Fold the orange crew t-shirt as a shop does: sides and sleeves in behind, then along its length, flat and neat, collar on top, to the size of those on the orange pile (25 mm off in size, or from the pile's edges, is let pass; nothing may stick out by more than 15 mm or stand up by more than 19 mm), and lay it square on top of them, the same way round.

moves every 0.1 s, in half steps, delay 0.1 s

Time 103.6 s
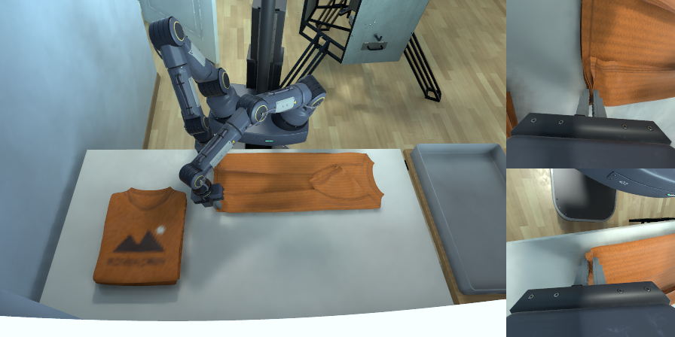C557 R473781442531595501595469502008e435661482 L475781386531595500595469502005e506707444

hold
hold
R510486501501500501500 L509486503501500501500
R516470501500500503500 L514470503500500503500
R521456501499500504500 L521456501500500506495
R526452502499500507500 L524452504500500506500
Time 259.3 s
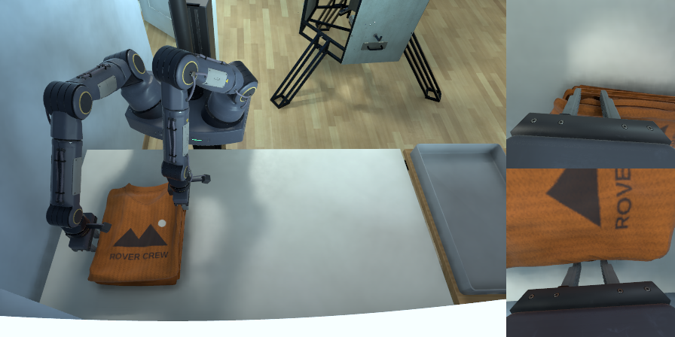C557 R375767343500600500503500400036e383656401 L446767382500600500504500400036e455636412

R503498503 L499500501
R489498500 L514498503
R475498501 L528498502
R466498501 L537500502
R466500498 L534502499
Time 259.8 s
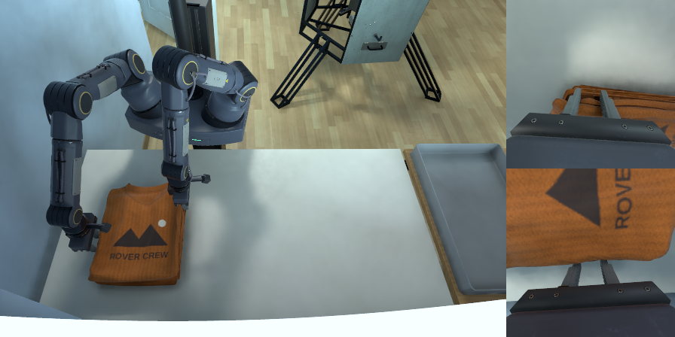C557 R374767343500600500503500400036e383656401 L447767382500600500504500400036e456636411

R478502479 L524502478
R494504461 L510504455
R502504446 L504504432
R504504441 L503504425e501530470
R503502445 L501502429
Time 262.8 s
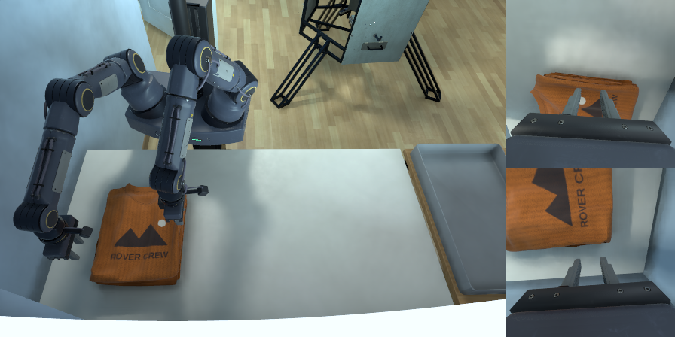C557 R377735327500600500503500400036e385652402 L448735353500600500504500400036e464629414

R511484508 L497486486
hold
hold
L500498503
R501498501500498500500
R501500499497492500500 L503498506
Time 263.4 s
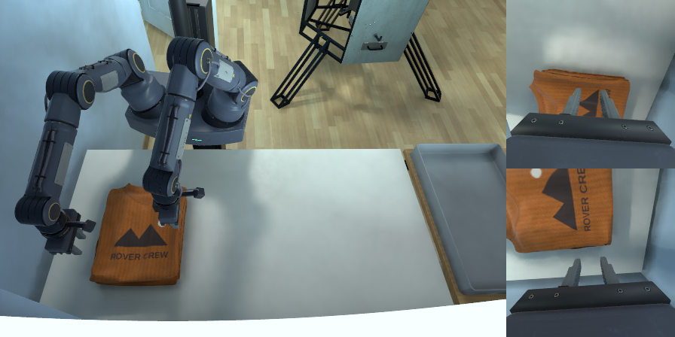C557 R380731328500600500503500400036e387649404 L447731349500600500504500400036e464629413

R504504496497486500500 L506498508
R507506493494482500500 L507498510
R508506491494478500503 L506498508
R507506490493474502500 L506498511
R507508487493474502504 L507498513
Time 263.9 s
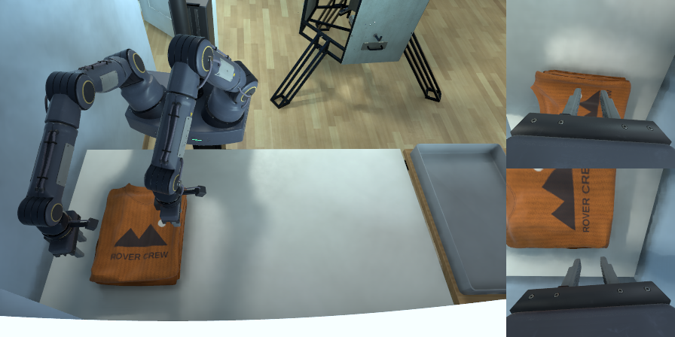C557 R381732327500600497516497401036e387649403 L448731351500600500504500400036e465628414

R508510489493472502500 L507498513
R510510487493470502500 L509498514
R510512487493468502500 L509496514
R511512486492468503500 L509496514
R511514486493468504500 L509498514
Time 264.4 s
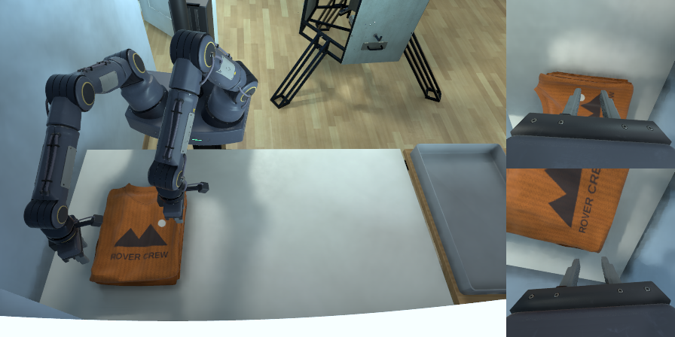C557 R383735323501600491542492410040e386651403 L450731354500600500504500400036e467626416

R512514484493466504503 L510498515
R511514483492466503500 L510498515
R511514483490464504500 L510498515
R512516484492464506500 L510498515
R512516484493464507500 L510496515
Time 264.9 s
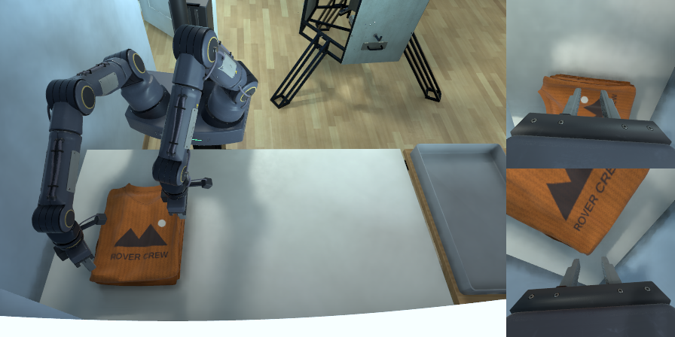C557 R386739318501599484568488427043e386654401 L452730357500600500504500400036e468624418

R511516483493466507500 L510496515
R512518484492466506500 L510498515
R512518484493466507500 L510498515
R511518486493468507500 L509498517
R512516484493468507500 L510496515
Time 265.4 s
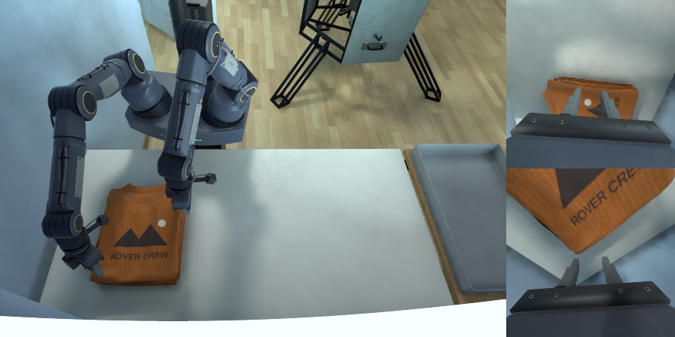C557 R389744313501598478588489453043e386658399 L455730360500600500504500400036e470622420

R511518486493470507500 L509496514
R511518486493470507500 L509498514
R510516487495472509500 L509498514
R510516487495474509500 L509498514
R511516488496476507500 L509498511
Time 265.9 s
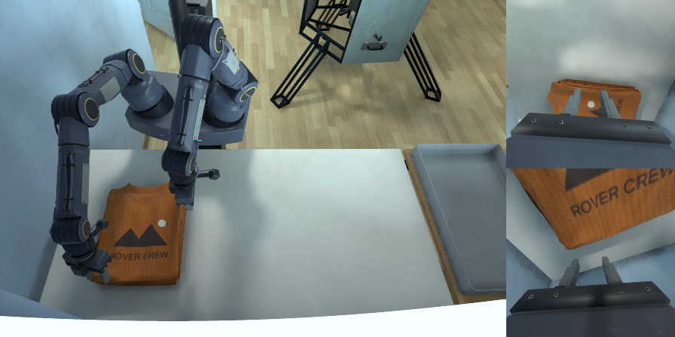C557 R392749309501596473598493479043e386662397 L457730364500600500504500400036e472620422

R510516490494478506500 L507498510
R510514490494478506500 L506498511
R507512493497482506500 L504498510
R506510494497484506500 L506498508
R503506497 L503498506e494500503
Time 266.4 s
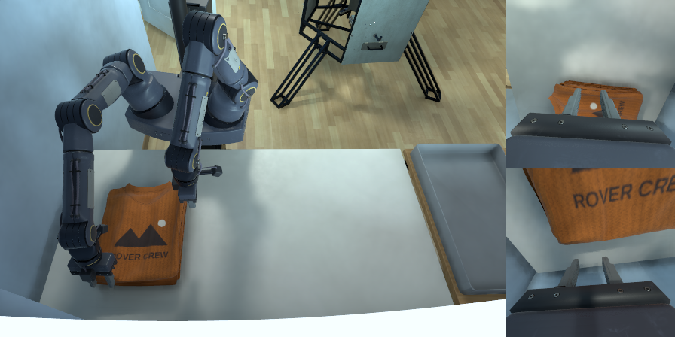C557 R394753306501595470600499499043e387667396 L458729366500600500504500400036e474619424

hold
hold
hold
R501516499
R501536499
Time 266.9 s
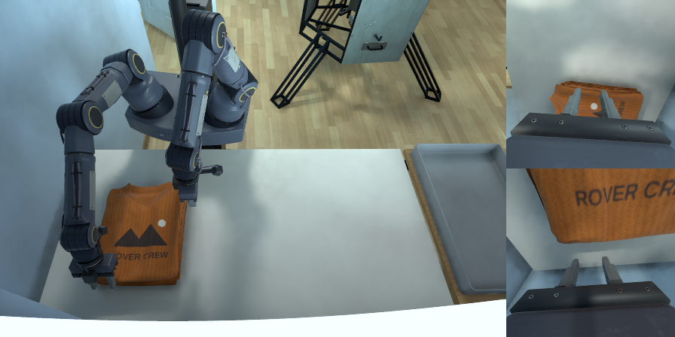C557 R395754305501595469600500503043e387668395 L459729367500600500504500400036e473619424

R500552500
R500546503
R500534511
R500516517
R499504521
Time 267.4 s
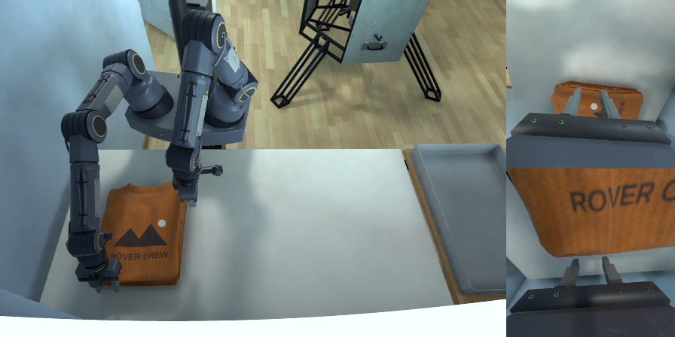C557 R395765305501595469600500503043e388675394 L459729367500600500504500400036e473619424

R499500524
R499498524
R502498524
R500498523
R500498520
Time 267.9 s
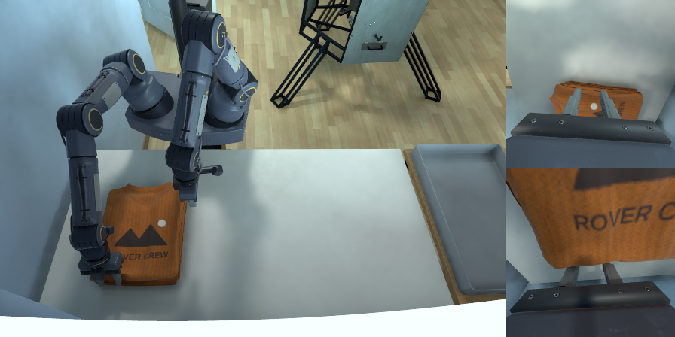C557 R394766310501595469600500503043e387669395 L459729367500600500504500400036e473619424

R500498514
R501498504
R500498489
R501496473
R505496463
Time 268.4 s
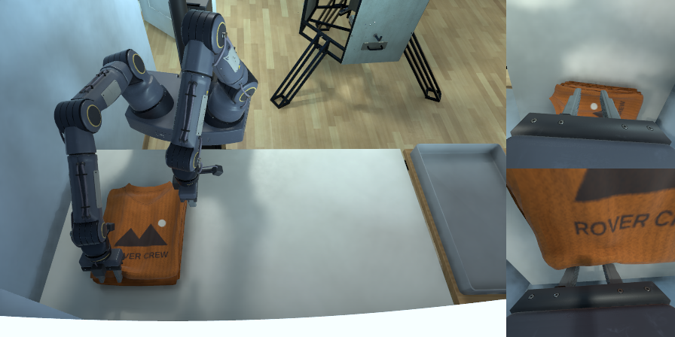C557 R394766312501595469600500503043e386667396 L459729367500600500504500400036e473619424

R513496463
R536498477
R563498492
R585498501
R589498505
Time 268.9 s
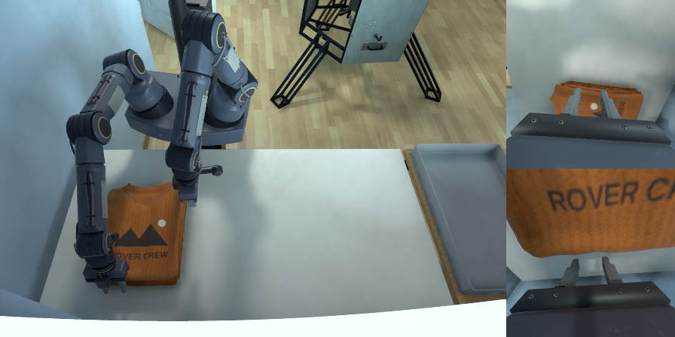C557 R402766304501595469600500503043e392676393 L459729367500600500504500400036e473619424

R589498505
R578498508
R547500512
R516502518
R499500521
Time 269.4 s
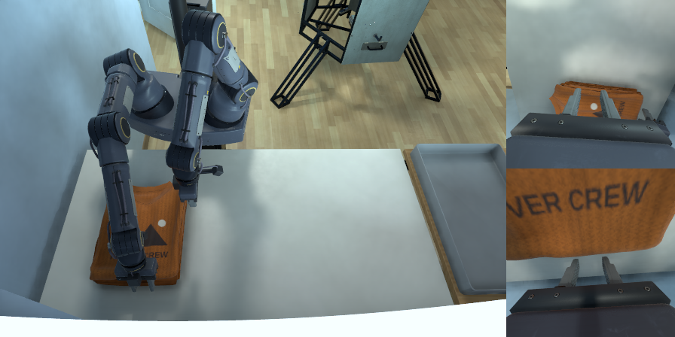C557 R422766306501595469600500503043e404677394 L459729367500600500504500400036e473619424

R496498524
R498496526
R501498525
R500498523
R499498521
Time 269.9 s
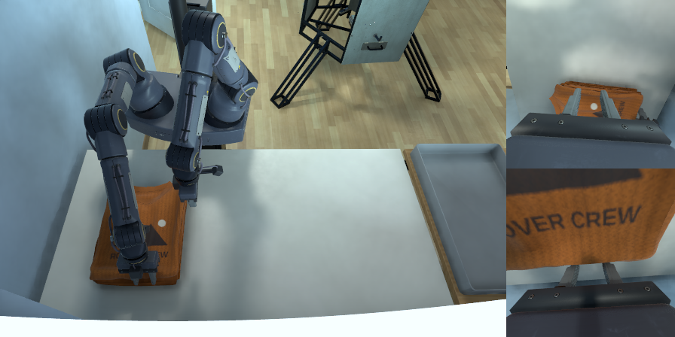C557 R421766311501595469600500503043e404670395 L459729367500600500504500400036e473619424

hold
hold
R500498489
R501494473
R501480470
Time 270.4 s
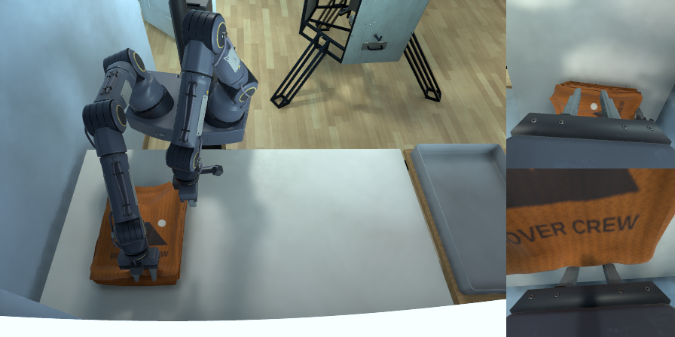C557 R421766313501595469600500503043e403668396 L459729367500600500504500400036e473619424

R500464477
R498446490
R496434504
R495436520504500499500
R492448531510500501500
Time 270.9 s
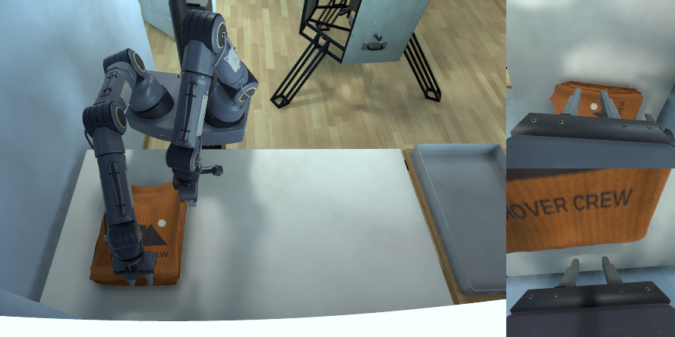C557 R421756308501595469600500503043e403667396 L459729367500600500504500400036e473619424

R488448541514500500500
R483444547517500500500
R474438553520500500500
R470442554521498501500
R463444553523500502500
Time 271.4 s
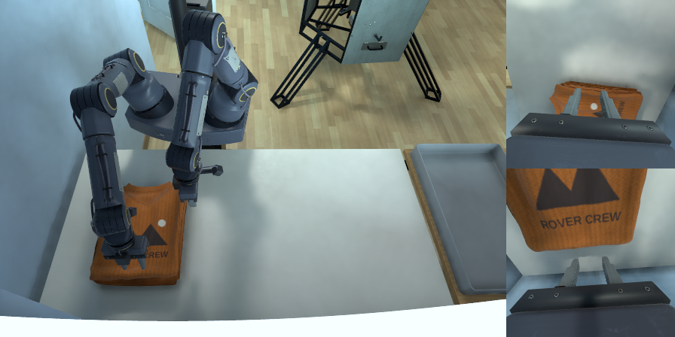C557 R417742318501598481600500503043e399655400 L459729367500600500504500400036e473619424

R460452547521500501500
R460458542520500500500
R464468535517500500500
R476480522510500501500
hold
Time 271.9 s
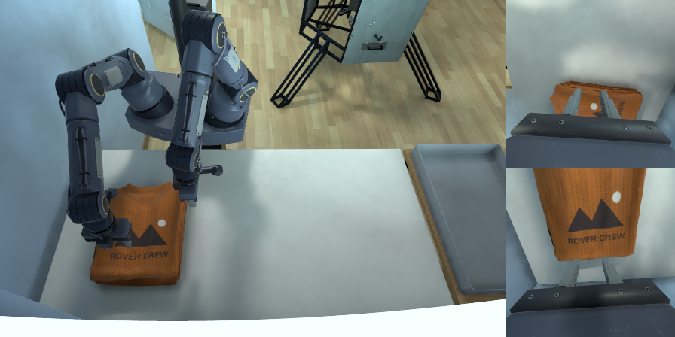C557 R408730329501600498600499503043e393648404 L459729367500600500504500400036e473619424

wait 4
R499500501
hold
hold
hold
R500498520e487490507 L497496511
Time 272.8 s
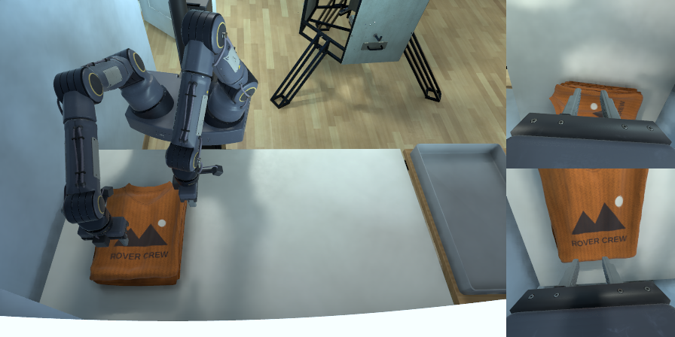C557 R406729330500600500600500504043e392648404 L459729367500600500504500400036e473619424

R499496535500500500503e483472520 L492494523500500500504
R498492551 L486490531
R500492555 L485490533500500500507
R498494562 L485490536
R498494565500500500505 L482490539500500500507
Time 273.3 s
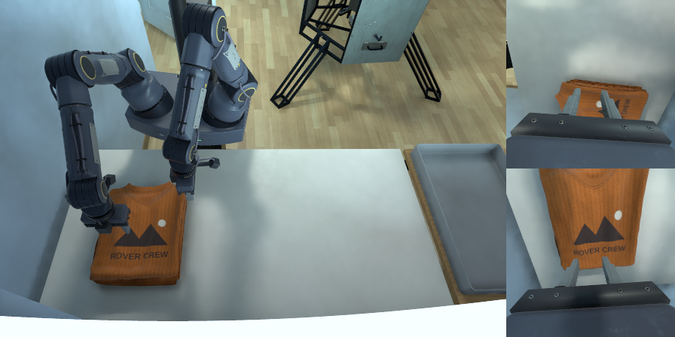C557 R406728340500600500600500504043e389640410 L456728373500600500504500400043e473617428

R499494568 L481490540
R500494566500500500506 L481488540500500500503
R498494565 L484488537
R498494559 L485490536
R500494552 L486492531
